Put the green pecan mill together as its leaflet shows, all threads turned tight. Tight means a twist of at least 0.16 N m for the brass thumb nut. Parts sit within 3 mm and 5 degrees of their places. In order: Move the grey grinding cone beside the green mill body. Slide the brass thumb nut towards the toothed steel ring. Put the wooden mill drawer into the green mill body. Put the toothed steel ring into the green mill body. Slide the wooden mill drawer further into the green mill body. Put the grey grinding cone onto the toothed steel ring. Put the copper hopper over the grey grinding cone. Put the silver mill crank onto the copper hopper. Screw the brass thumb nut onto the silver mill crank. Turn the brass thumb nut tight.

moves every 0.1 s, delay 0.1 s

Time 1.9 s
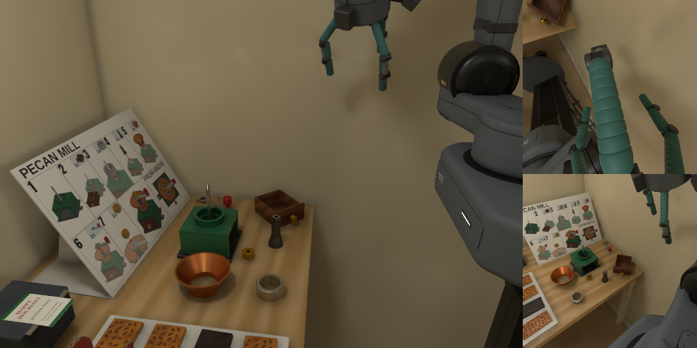C525 R558538463523587543465466587128e598460423

hold
R500502500
R500509500e500509500
R500517500e500518500
R500523500e500522500
R500526500e499521500
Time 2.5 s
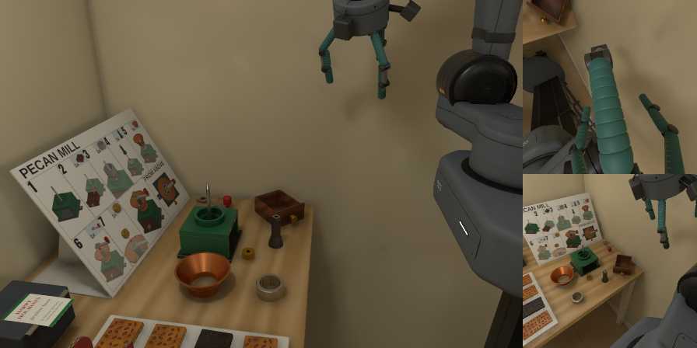C525 R558544463523587543465466587128e597464423

R500524500e499521500
R500521500e500521500
R500520500e501521500
R500521500e501521500
R500519500e501521500
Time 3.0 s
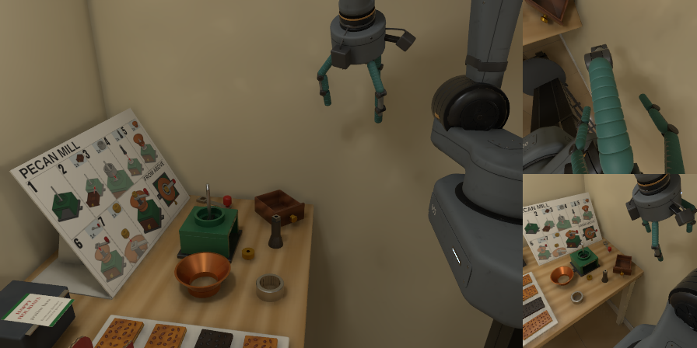C525 R558558463523587544465466587128e597478423

R500513500e502520500
hold
hold
hold
hold
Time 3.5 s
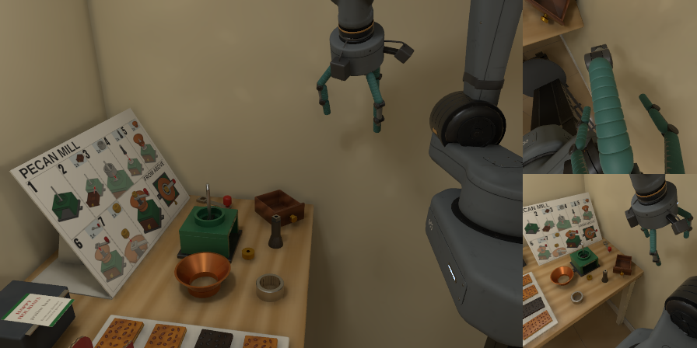C525 R558561463523587544465466587128e598483423

hold
R494498494500502502500
R487496488501505505493
R480502484501508509500
R476510483502510512478
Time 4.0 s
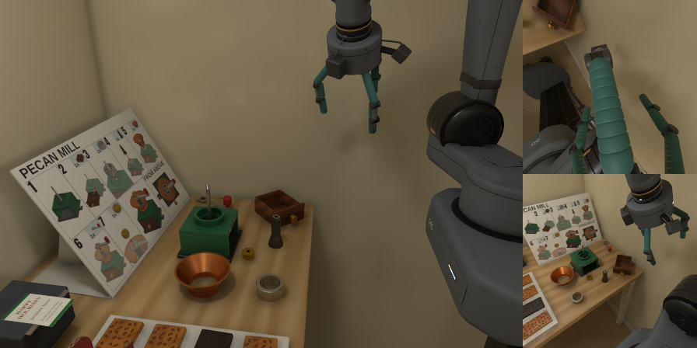C525 R554560460521588543471463588127e597483423

R475516483501511513500
R474519483501512514471
R473521484500512515500
R473522484499512515472
R474523485499513514500
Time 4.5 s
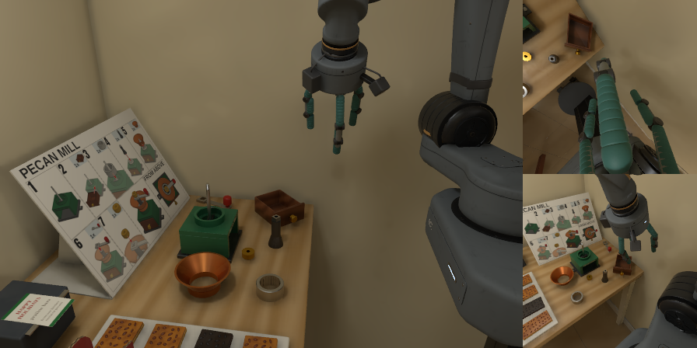C525 R540569451508590542501458591087e591483423

R474524485499513514474
R473526486498512515500
R474527487498512515482
R474528488498513515500
R473530488497513514491
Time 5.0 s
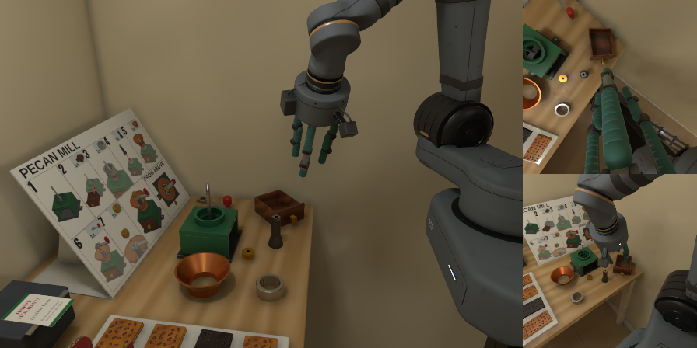C525 R525585443493591541537465586046e578484420

R473532489496512514500
R475533492496511513500
R481529496497508510500
R487523500498505507500
R494513501
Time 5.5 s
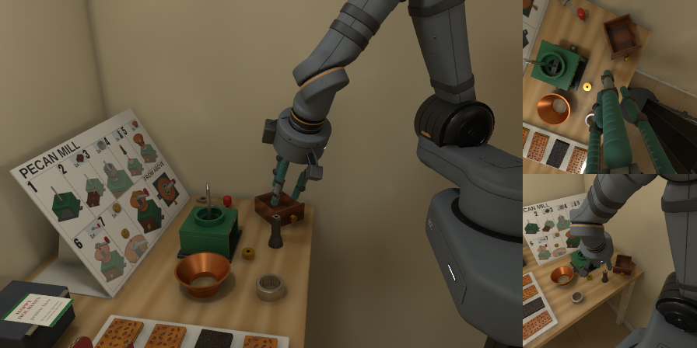C525 R514600439483591538557477579044e565487417

hold
hold
hold
R499510503
R498520506
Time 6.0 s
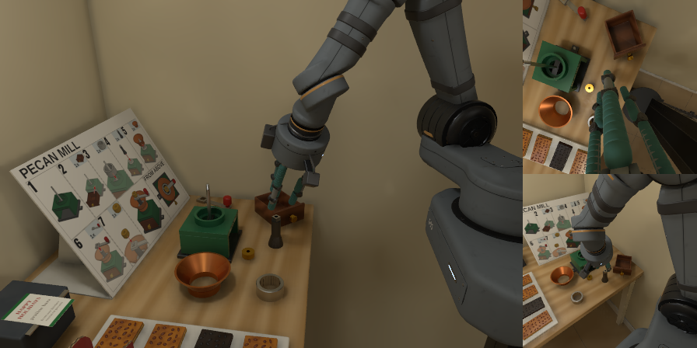C525 R513603440481591538558479579044e562490417

R497525507
R496525508
R497523508
R497520507
R497517507
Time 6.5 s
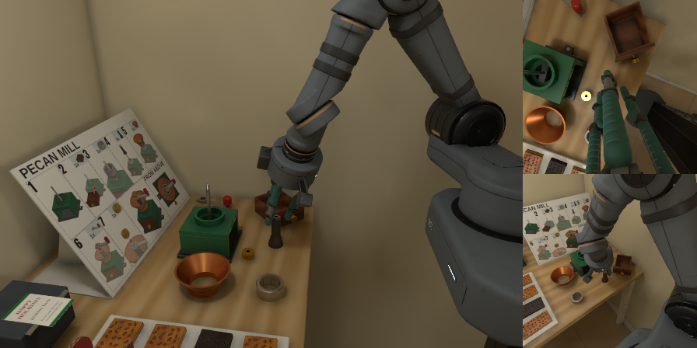C525 R511615443482591538558479579044e554496418

R496515507
R498509504
hold
hold
R500500500499500500460
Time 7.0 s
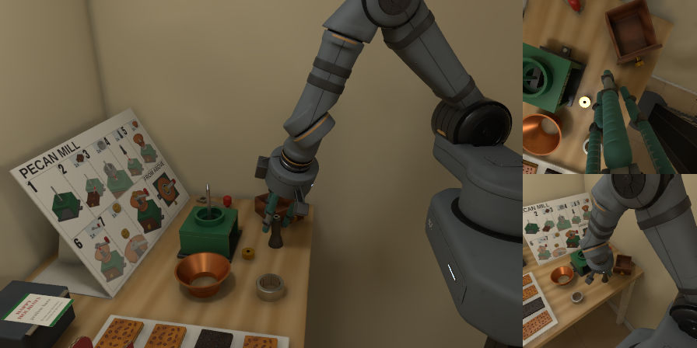C525 R510620445482591538558479579044e551501419

R500500500499500500460
R500500501500500500460
R500500500500500500460
hold
hold
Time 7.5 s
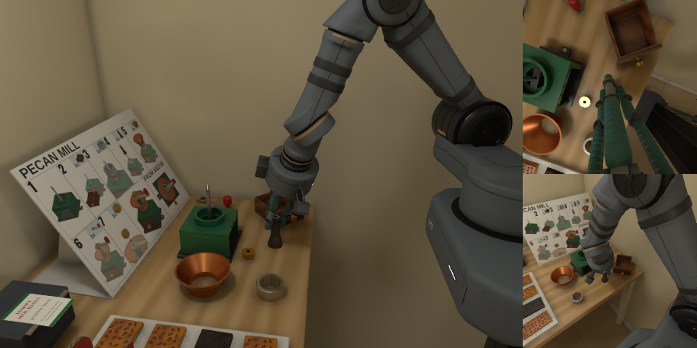C525 R510620446482591537558480579026e551501420

hold
hold
hold
hold
R496493503500498500500
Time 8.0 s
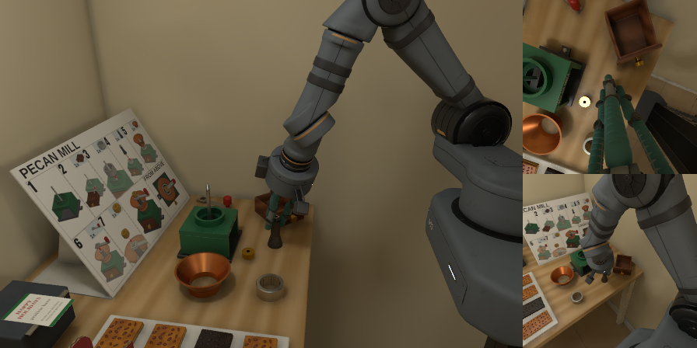C525 R510620445482591537558479579025e551501420

R492486508500496500500
R484485518500494500500
R475488527500491501500
R468492533501487501500
R465495536501486500500
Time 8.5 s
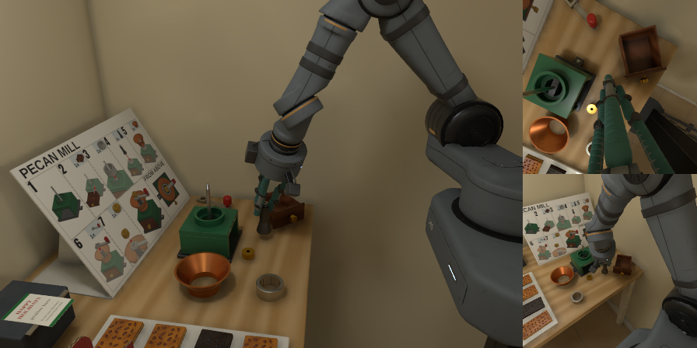C525 R501615454477591534548480585025e551498425

R466499535501487500500
R469504532501488501500
R477508523501490501500
R487510514500494500500
R494510506
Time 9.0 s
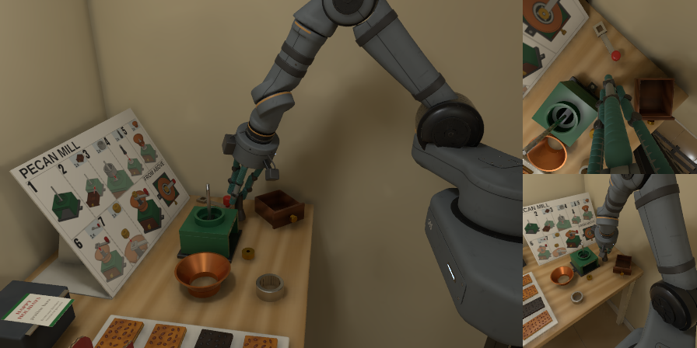C525 R486617470470591529529480594025e542502436

R497509501
R500505500501500501500
hold
hold
R500500499
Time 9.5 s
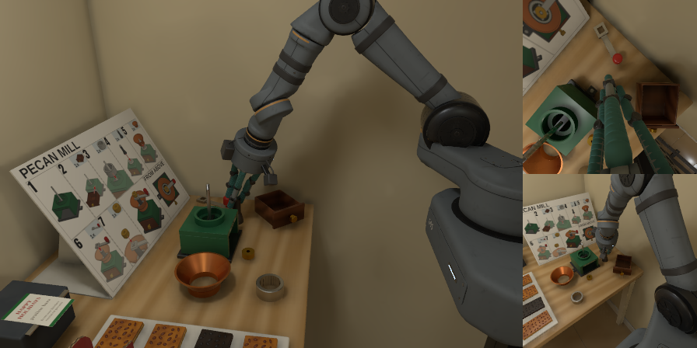C525 R485621471469591529528479594025e540506438

R500500499499500500519
R500500499
R500500500500500500500
hold
hold
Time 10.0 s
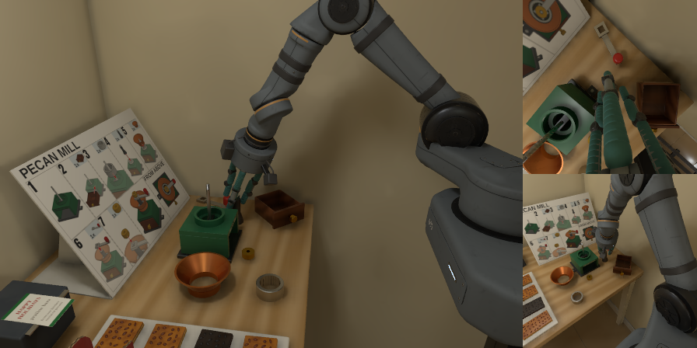C525 R485621471470591529528480594044e540505438

hold
R501499500
R504490497
R507480492499501499500
R509475482496504498500
R510476472493507496500
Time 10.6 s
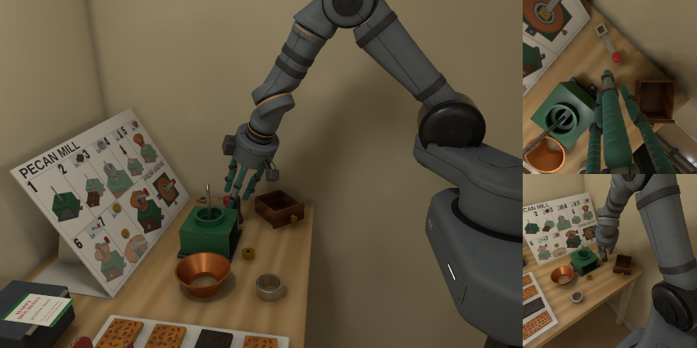C525 R487616470470591528528480594044e542501437

R509484464491509494500
R509492460489511493500
R509499460488512493500
R507505461488512493500
R505511462489512492500
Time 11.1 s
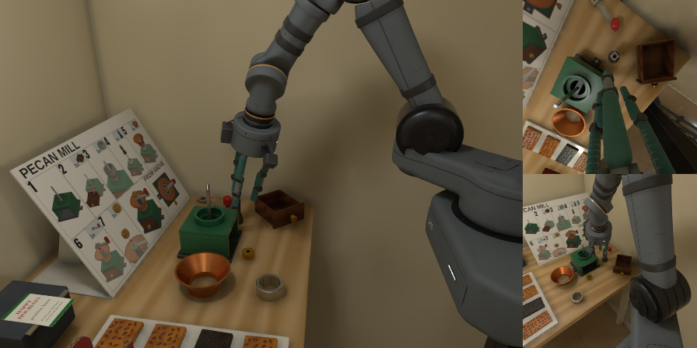C525 R492609450484598515545494589044e541493426

R505516464490512492500
R504523468491510493500
R504528473492509494500
R503528483494506495500
R501522492497503498500
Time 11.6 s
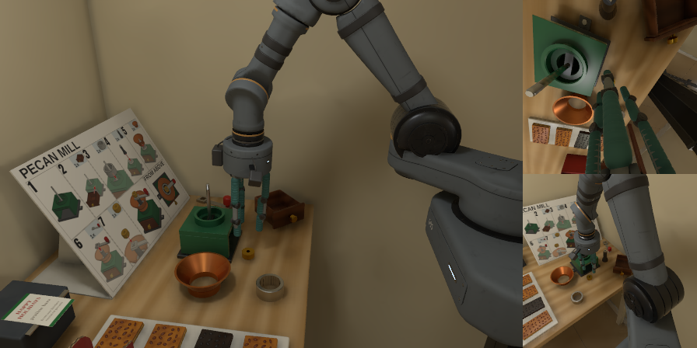C525 R495618434498600502560500580044e531498423

R500512497
hold
hold
hold
R501510500
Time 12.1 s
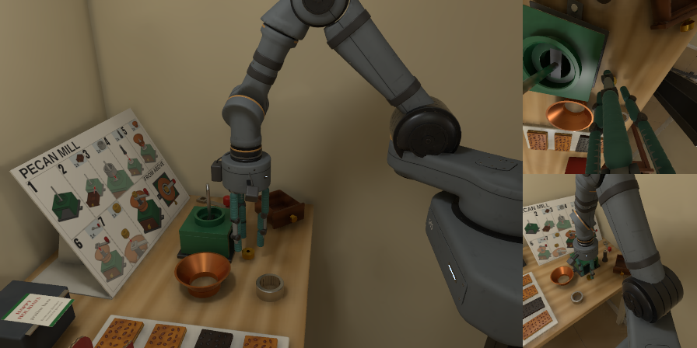C525 R495625431500600499563501578044e526501424

R502519500
R502522500
R501518500
R500510499
R500503499
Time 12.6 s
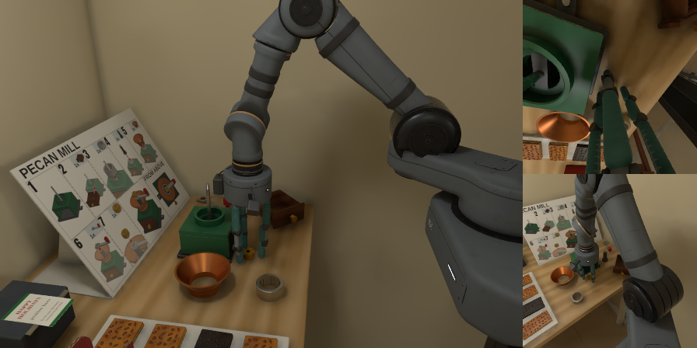C525 R496633431500600499562501578044e522506425

hold
R500502500500500500460
R500502500500500500460
R500502500500500500460
R499502499500500500460
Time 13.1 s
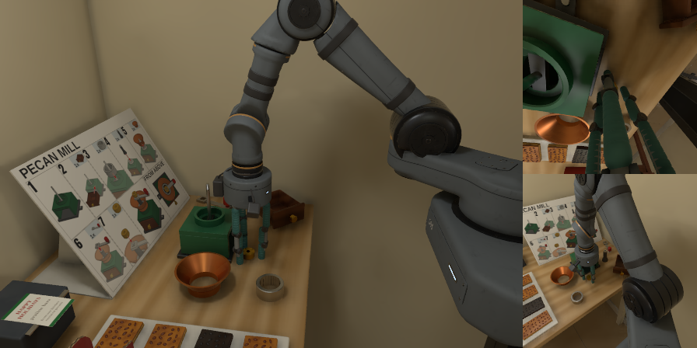C525 R496633431500600500562500578042e521506425

R499502499499500500464
hold
hold
R500501499500500500500
hold
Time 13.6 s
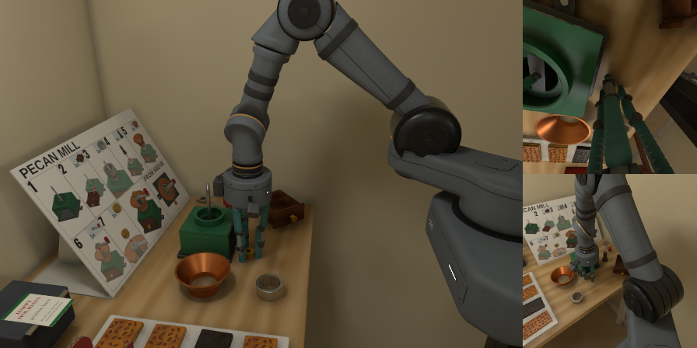C525 R496633431500600500563500578027e521507425

hold
R500495495e506498498
R501490488
R503489477
R504493468
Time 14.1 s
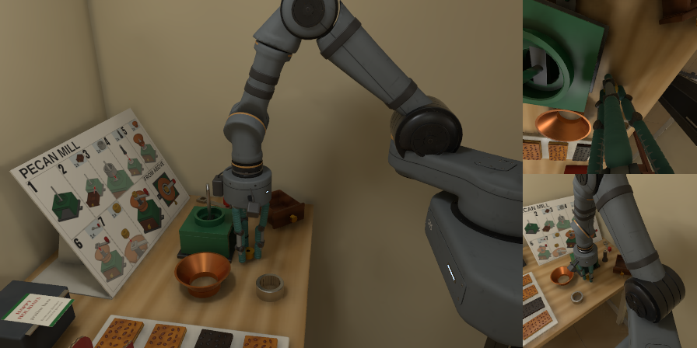C525 R496631428500600499563500578027e523504421

R503500471
R502505479
R501509490
R501509497
R500506500
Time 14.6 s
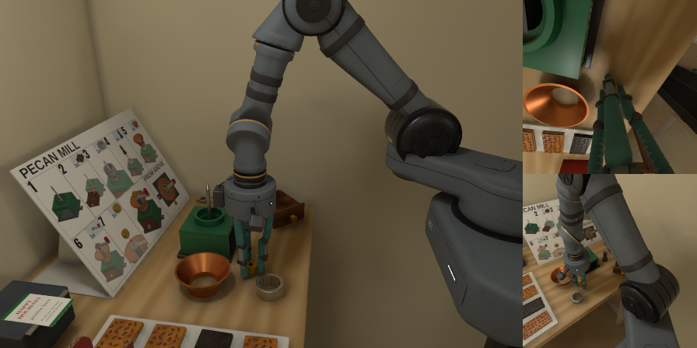C525 R497632417500600500563500578027e521505415

hold
hold
R500501501500500500516
hold
hold
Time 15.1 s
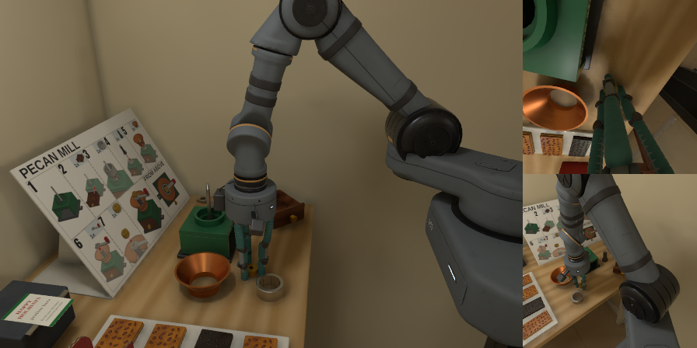C525 R497633417500600500563500578031e520505415

hold
R501501500
hold
R501496501
R501486502
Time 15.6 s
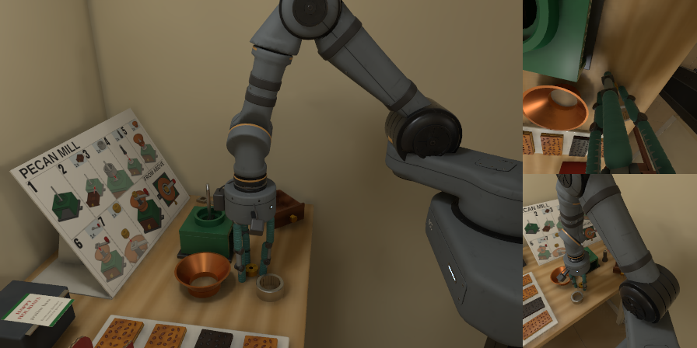C525 R497633417500600500563500578043e521504415

R504477509500499500500
R510474521500497500500
R516476533500496500500
R520480541500496500500
R521484545500495499497
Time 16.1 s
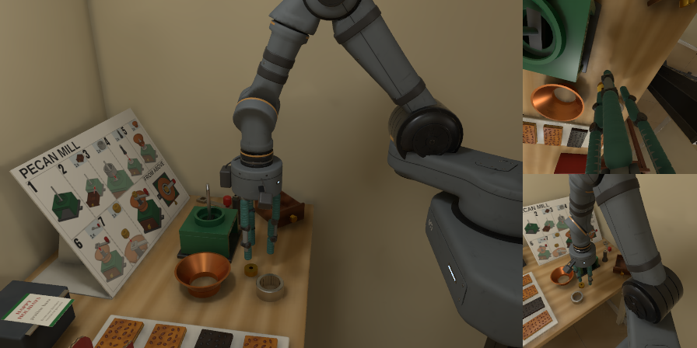C525 R501622425500600500560500580043e531497420

R522487546500494499500
R522490547500495500500
R522492548500495500500
R522497547500495499500
R521502544501495500500
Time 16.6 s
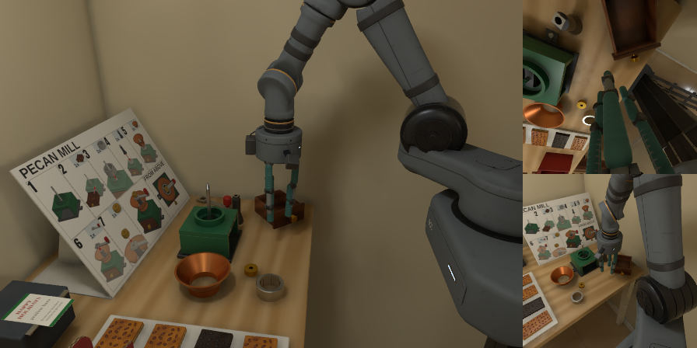C525 R514615453500600499551501586040e547495438

R516508536501495500500
R510512524
R505512512
R502506504
R500501500501499500500
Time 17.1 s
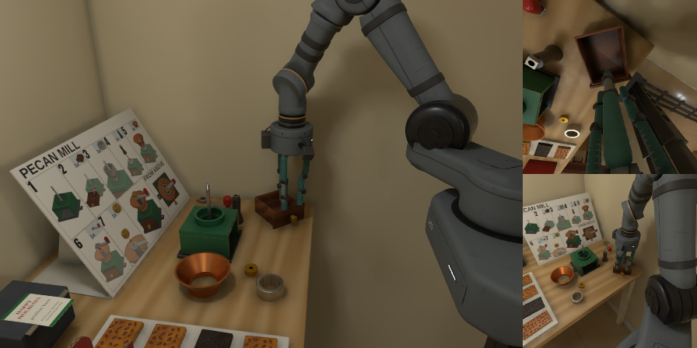C525 R520620467500600499546501589040e549498446

hold
R500500499500500500500
hold
hold
R501507500
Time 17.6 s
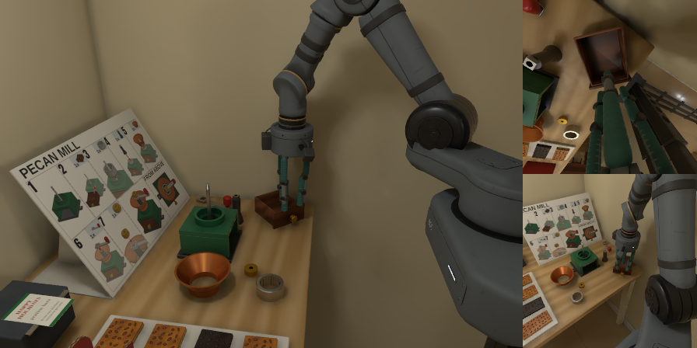C525 R521620467500600499546501589040e549498446

R502515499500501500500
R501518499
R500515500
R500508500
hold
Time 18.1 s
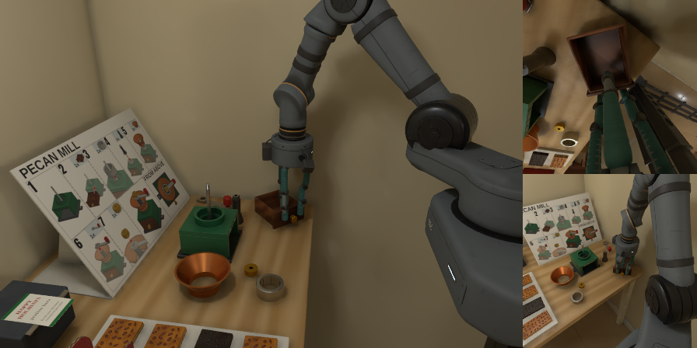C525 R521627466500600499546501589040e545502449

R500500500
R500500500500500500460
hold
hold
hold
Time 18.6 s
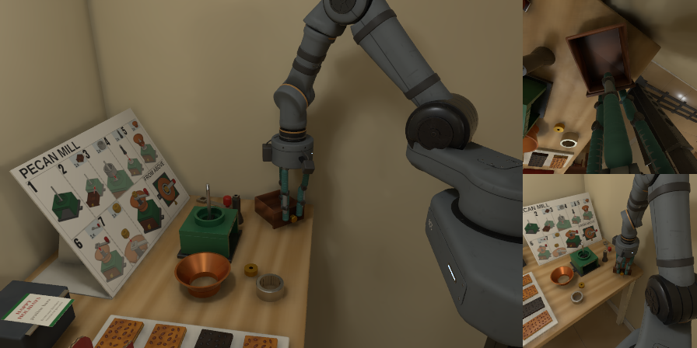C525 R521627466500600499546501589029e545502449

hold
hold
hold
hold
hold
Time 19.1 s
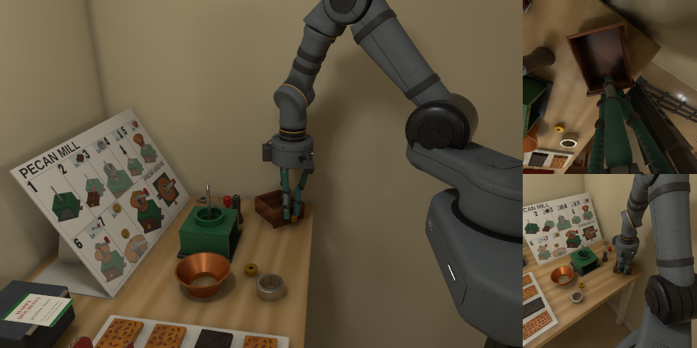C525 R521627466500600499546501589019e545502449

hold
R500493498500499500500
R500487495500497500500
R499486488500493500500
R499489482500489500500
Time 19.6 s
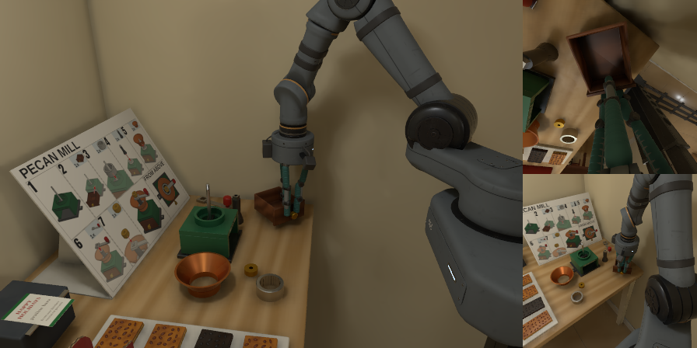C525 R521623464500600499542501591018e547499446

R498492478500485500500
R497495475500483500500
R497496474500483500500
R497497473499483500500
R497498474499483500500
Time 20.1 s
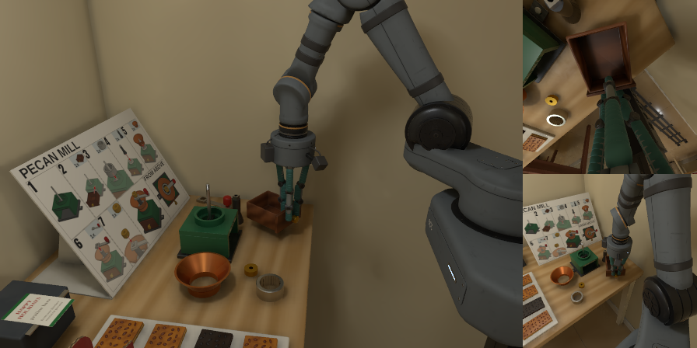C525 R520620452500600500516500599018e547496439

R496500474500483500500
R496501474500483500500
R495502474500484500500
R495504477499486500500
R494506483499489500500
